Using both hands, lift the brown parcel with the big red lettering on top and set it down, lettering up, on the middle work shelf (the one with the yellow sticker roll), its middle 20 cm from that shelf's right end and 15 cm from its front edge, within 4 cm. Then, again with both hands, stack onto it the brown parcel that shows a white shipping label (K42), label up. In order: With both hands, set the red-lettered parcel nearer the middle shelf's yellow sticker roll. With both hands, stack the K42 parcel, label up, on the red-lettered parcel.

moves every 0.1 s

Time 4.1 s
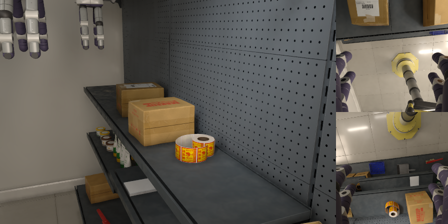C515 R406516470500600500473500596202t529383735i529616735m471616735r471384735e369442359 L419520602500600500527500404201t529617735i529383735m471383735r471617735e325461670

Rt500501500i500499500m500499500r500501500 Lt500499500i500501500m500501500r500499500
R502501501500499499500t500512500i500488500m500488500r500512500 L501502500499499499500t500488500i500512500m500512500r500488500
R506503502500496498500 L501504501498497497500e497510510
R511505504500493497500t500510500i500489500m500489500r500511500 L502508502497493494500t500490500i500511500m500511500r500489500e494520519
R516508507500491496500t500506499i500490499m500490499r500510499 L504511503495490491500t500494500i500511500m500511500r500489500e491528526
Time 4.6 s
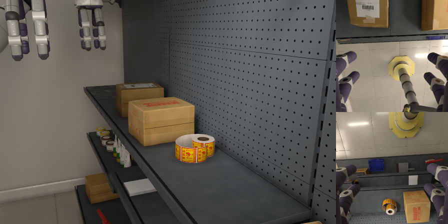C515 R410518472503600500466501594181t529396735i529603735m471603735r471397735e370443359 L420523602507600497534495406181t529604735i529397735m471397735r471603735e324465674

R520510508500489494500t500505500i500489500m500489500r500511500 L505514503494489489500t500495500i500511500m500511500r500489500e490534530
R523511508500487493500t500506500i500489500m500489500r500511500 L506515502493488488500t500494500i500511500m500511500r500489500e485533529
R524511508500486492500t500507500i500489500m500489500r500511500 L506516501492487488500t500493500i500511500m500511500r500489500e485533527
R525512508500486492500t500508500i500489500m500489500r500511500 L507515500491486489500t500492500i500511500m500511500r500489500e487535526
R526512509500485492500t500508500i500489500m500489500r500511500 L507515500491487490500t500492500i500511500m500511500r500489500e486531522
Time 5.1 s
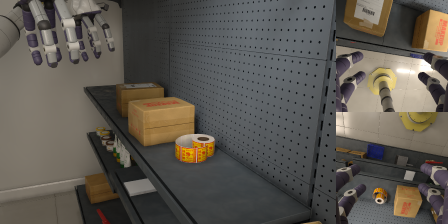C515 R422523476514599502445506584155t529406735i529587735m471587735r471413735e376446361 L424530602527596490552477418155t529594735i529413735m471413735r471587735e318482687

R527513509500484491500t500509500i500489500m500489500r500511500 L507516500492486490500t500492500i500511500m500511500r500489500
R528513509500484490500t500509500i500488500m500488500r500512500 L508516498492485490500t500492500i500511500m500511500r500489500
R529513509501484490500t500509500i500489500m500489500r500511500 L508516497492485491500t500491500i500511500m500511500r500488500
R530513510501484490500t500509500i500488500m500488500r500512500 L509516497491486492500t500491500i500512500m500512500r500488500
R531515509501483491500t500509500i500488500m500488500r500512500 L510516497491486492500t500490500i500512500m500512500r500488500
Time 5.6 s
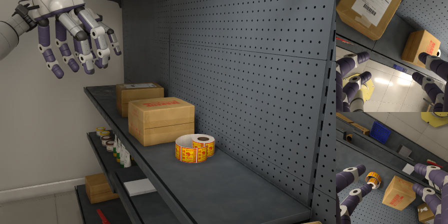C515 R439531482528596508423518561121t529422735i529568735m471568735r471432735e384452361 L430539601547587487567455442122t529579735i529431735m471431735r471568735e311492694

R529514509501483491500t500510500i500488500m500488500r500512500 L510514496492486493500t500490500i500512500m500512500r500488500
R530513509501483490500t500510500i500488500m500488500r500512500e510513492 L510513494493486494500t500490500i500512500m500512500r500488500e497504502
R531513509501483490500t500510500i500488500m500488500r500512500 L511513493493486495500t500491500i500512500m500512500r500488500e499500500
R531514509501483490500t500511500i500488500m500488500r500512500 L511513493493486495500t500489500i500512500m500512500r500488500e502499499
R530515508501484490500t500512500i500488500m500488500r500512500 L512512493493486496500t500488500i500512500m500512500r500488500e506497498
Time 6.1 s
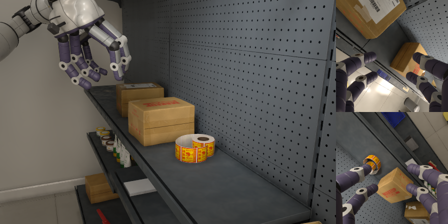C515 R456538488538590519411531533087t529438735i529550735m471550735r471450735e391460358 L436545598559580490575442468088t529563735i529449735m471449735r471551735e311495695

R531514508501483490500t500512500i500488500m500488500r500512500 L512512492493486497500t500488500i500505500m500505500r500495500e509494496
R530514508501483490500t500512500i500494500m500494500r500506500 L513510492493486497500t500488500i500506500m500506500r500494500e511491494
R531514509501483491500t500512500i500494500m500494500r500506500 L513510491493487498500t500487500r500497500
R531514509501483490500t500512500 L513510490493487499500t500497499i500506499m500506499r500494499
R531515508502483490500t500502499i500495499m500495499r500505499 L514509490493487499500t500491497i500517496m500517496r500484496
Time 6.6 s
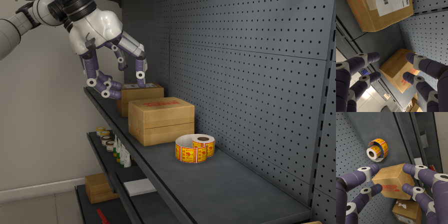C515 R472546493544584532411545503057t529457735i529540735m471540735r471460735e399471355 L443551594563577496577437497064t529548734i529458734m471458734r471542734e318489691

R531515508502483491500t500509498i500484496m500484496r500516496 L514508490493487499500t500496499i500505499m500505499r500495499
R532514508502483491500t500504499i500495499m500495499r500505499e512526489 L514507489493487500500t500490499i500509498m500509498r500491498
R532514509501483490500t500511498i500489497m500489497r500511497 L515507489493487501500t500501501i500493501m500493501r500506501
R531514508501484490500t500500501i500509502m500509502r500491502 L515506489493488501500t500502501i500491502m500491502r500508502e520484483
R528512507502485491500 L514504490494490501500
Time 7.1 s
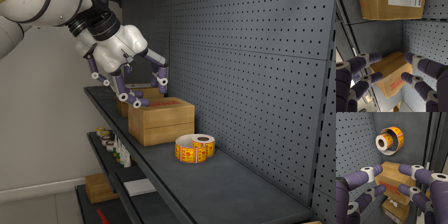C515 R488553499543578546422558476043t529464733i529532733m471532733r471468733e406485351 L451555588562578501576439524057t529543734i529459734m471460734r471540734e329482684

R524510506502487492500 L512503491495491501500i500495501m500495501
R519508504502490494500 L510503493495493501500r500502500
R514506503501494495500 L507502495496495501500
R508503502501497497500 L504501498
R503500501
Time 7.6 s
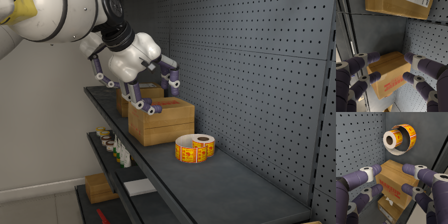C515 R496556501542574553430564466052t529461734i529538734m471539734r471461734e411494350 L455556585560580503574443536061t529543734i529457734m471457734r471543734e336478679

hold
hold
R501501501 L501501500
R504507503 L506506501
R509514506 L512513503
